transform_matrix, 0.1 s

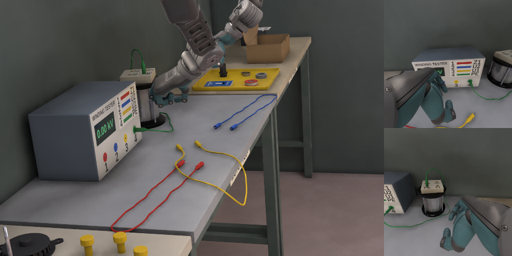R 130 -202 942, 14 46 -88, 95 -30 -1, 12, tips 17 28 106, 17 66 108, 7 43 74, -10 40 66. L 132 202 944, 15 -46 -88, -96 -29 -1, 11, tips 17 -28 106, 17 -66 108, 6 -43 75, -10 -40 66. Base. Camera -439 1793 1422, 29 -90 -31, -96 -28 -9
right matrix: 0.268 0.954 0.139 0.130 0.837 -0.301 0.458 -0.202 0.478 -0.007 -0.878 0.942; gripper: 0.012; thumb: 0.017 0.028 0.106; index: 0.017 0.066 0.108; middle: 0.007 0.043 0.074; ring: -0.010 0.040 0.066
left matrix: 0.249 -0.957 0.147 0.132 -0.841 -0.289 -0.458 0.202 0.481 -0.009 -0.877 0.944; gripper: 0.011; thumb: 0.017 -0.028 0.106; index: 0.017 -0.066 0.108; middle: 0.006 -0.043 0.075; ring: -0.010 -0.040 0.066
base: 0.000 0.000 0.000

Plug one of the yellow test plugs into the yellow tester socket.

right matrix: 0.267 0.954 0.138 0.130 0.836 -0.301 0.458 -0.202 0.479 -0.007 -0.878 0.943; thumb: 0.017 0.027 0.106; middle: 0.007 0.044 0.073
left matrix: 0.250 -0.957 0.147 0.132 -0.841 -0.290 -0.457 0.201 0.480 -0.010 -0.877 0.944; index: 0.018 -0.065 0.108; ring: -0.009 -0.040 0.066
base: -0.001 -0.022 0.000
